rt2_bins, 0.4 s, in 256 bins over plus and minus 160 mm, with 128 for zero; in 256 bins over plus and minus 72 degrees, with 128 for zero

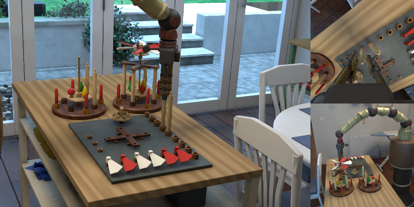R 799 -123 965, 0 0 -100, -65 -76 0, 28. Base. Camera -308 -1543 1561, 56 75 -33, 81 -58 5

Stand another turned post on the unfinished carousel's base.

0 128 128 115 128 129 128 235 128 128 128
